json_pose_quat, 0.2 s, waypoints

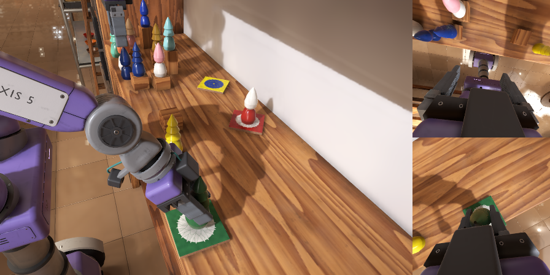R 463 -387 70, 54 -19 -82, -33 -94 0, 39. L 417 103 226, 0 0 -100, 0 -100 0, 94. Camera 337 -653 460, 34 71 -62, 92 -40 5
{"right": {"position": [0.463, -0.387, 0.070], "rotation": [0.051, 0.941, -0.161, 0.294], "gripper": 0.039}, "left": {"position": [0.417, 0.103, 0.226], "rotation": [0.000, 1.000, 0.000, 0.000], "gripper": 0.094}}

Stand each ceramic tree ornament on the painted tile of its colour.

{"right": {"position": [0.461, -0.389, 0.055], "rotation": [0.052, 0.941, -0.161, 0.294], "gripper": 0.000}, "left": {"position": [0.417, 0.104, 0.226]}}
